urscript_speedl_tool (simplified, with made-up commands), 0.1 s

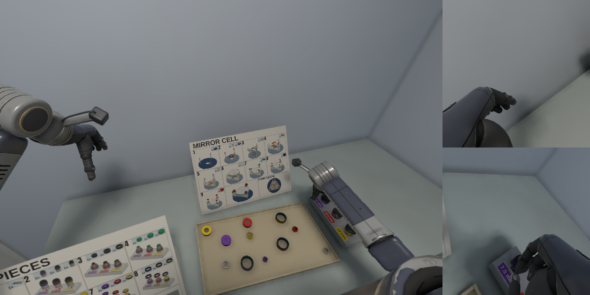R 383 636 480, 0 100 -1, 78 1 63, 4, tips 17 33 107, 18 58 109, 7 44 63, -10 42 56, -22 41 52. L -332 351 382, 0 100 0, 24 0 -97, 96, tips 15 12 123, 21 -106 124, 4 -106 125, -13 -107 122, -28 -104 102. Base. Camera 716, 0 63 78, 100 0 0

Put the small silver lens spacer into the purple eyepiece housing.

right: speedl(in_tool([-0.061, 0.144, 0.021, -0.03, 0.00, 0.11]), a=5)
right: rq_move(255)
right: set_thumb([0.000, 0.000, 0.000])
right: set_index([0.000, 0.000, 0.000])
right: set_middle([0.000, 0.000, 0.000])
right: set_ring([0.000, 0.000, 0.000])
right: set_little([0.000, 0.000, 0.000])
left: speedl(in_tool([0.000, 0.000, 0.000, 0.00, 0.00, 0.00]), a=5)
left: rq_move(0)
left: set_thumb([0.000, 0.000, 0.000])
left: set_index([0.000, 0.000, 0.000])
left: set_middle([0.000, 0.000, 0.000])
left: set_ring([0.000, 0.000, 0.000])
left: set_little([0.000, 0.000, 0.000])
set_base([0.000, 0.000, 0.00])
